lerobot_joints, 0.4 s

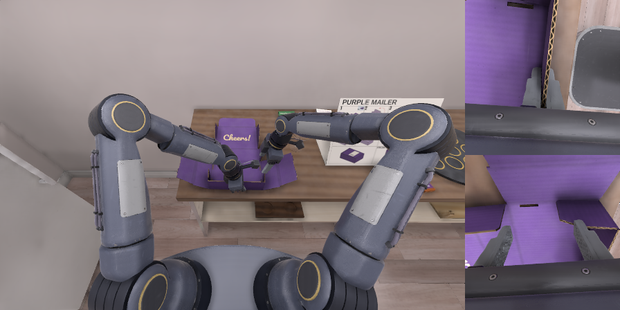R joints 15 44 27 95 -33 50 117, 502 -133 878, 1 24 -97, -100 -2 -1, 77. L joints -9 54 19 106 -42 27 -31, 412 -43 820, 2 -31 -95, -100 -1 -2, 3. Torso joints 505. Base. Head 0 52. Camera 46 0 1511, 61 0 -79, 0 -100 0
{"right_j1.pos": 15.1, "right_j2.pos": 44.0, "right_j3.pos": 27.0, "right_j4.pos": 94.7, "right_j5.pos": -33.4, "right_j6.pos": 49.8, "right_j7.pos": 116.8, "right_grip.pos": 70, "left_j1.pos": -9.4, "left_j2.pos": 54.1, "left_j3.pos": 19.2, "left_j4.pos": 106.4, "left_j5.pos": -41.9, "left_j6.pos": 27.2, "left_j7.pos": -30.6, "left_grip.pos": 3, "t1.pos": 504.6, "forward.pos": 0.0, "left.pos": 0.0, "turn_left.pos": 0.0, "pan.pos": 0.0, "tilt.pos": 52.0}

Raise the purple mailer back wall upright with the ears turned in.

{"right_j1.pos": 11.0, "right_j2.pos": 45.6, "right_j3.pos": 26.2, "right_j4.pos": 87.4, "right_j5.pos": -35.2, "right_j6.pos": 57.7, "right_j7.pos": 118.0, "right_grip.pos": 74, "left_j1.pos": -9.1, "left_j2.pos": 55.5, "left_j3.pos": 18.6, "left_j4.pos": 105.4, "left_j5.pos": -41.8, "left_j6.pos": 26.9, "left_j7.pos": -30.2, "left_grip.pos": 0, "t1.pos": 503.2, "forward.pos": -0.2, "left.pos": 0.0, "turn_left.pos": 0.0, "pan.pos": -0.1, "tilt.pos": 52.0}
